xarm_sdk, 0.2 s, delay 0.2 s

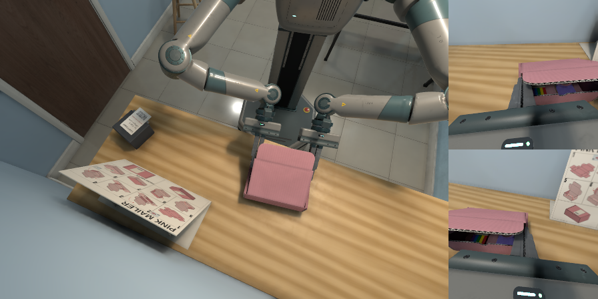R 662 -102 934, 85 -1 -52, -4 -100 -5, 2. L 663 98 934, 85 0 -52, 3 -100 5, 2. Base. Camera 954 -107 1753, -37 -13 -92, -23 97 -5
right.set_servo_cartesian([662.0, -101.8, 933.7, -174.4, -58.4, -7.0])
right.set_gripper_position(13)
left.set_servo_cartesian([663.2, 97.7, 933.9, 174.4, -58.6, 6.2])
left.set_gripper_position(13)
base.move(0.0, 0.0, 0.0)

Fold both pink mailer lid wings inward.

right.set_servo_cartesian([661.4, -99.8, 933.0, -175.1, -58.2, -5.8])
right.set_gripper_position(0)
left.set_servo_cartesian([654.8, 98.1, 938.8, 179.5, -58.5, -0.3])
left.set_gripper_position(186)
base.move(-0.1, 0.0, 0.0)
